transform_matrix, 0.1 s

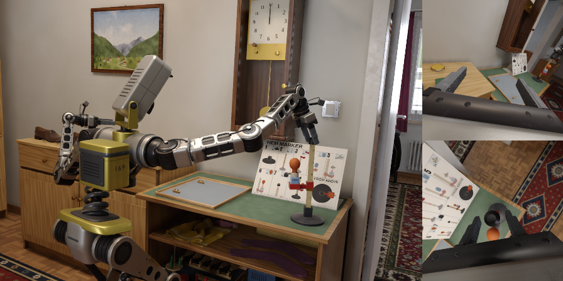R 503 -585 343, 33 -29 -90, -65 -76 0, 54. L 325 416 327, 83 -56 -7, -56 -83 4, 110. Base. Camera -973 -1100 570, 81 56 -16, 57 -82 4
right matrix: 0.683 -0.650 0.333 0.503 -0.584 -0.760 -0.285 -0.585 0.439 0.000 -0.899 0.343; gripper: 0.054
left matrix: 0.080 -0.559 0.825 0.325 -0.006 -0.828 -0.560 0.416 0.997 0.040 -0.070 0.327; gripper: 0.110
base: 0.000 0.000 0.000

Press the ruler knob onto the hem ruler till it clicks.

right matrix: 0.684 -0.649 0.333 0.503 -0.584 -0.761 -0.284 -0.585 0.437 0.000 -0.899 0.343
